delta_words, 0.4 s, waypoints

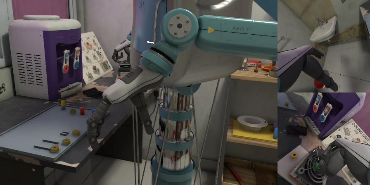R -92 323 1541, 2 100 -1, -100 2 -2, 10, tips 17 29 107, 18 63 108, 6 45 63. L -27 241 483, 0 100 0, 90 0 43, 96, tips 15 12 123, 21 -106 124, 4 -106 125. Base. Camera 1163, 1 31 95, 100 -2 0

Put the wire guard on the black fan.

R down 10 tipaway 0 close 10t499504498i501495497m500500500 L right 0 B500500500
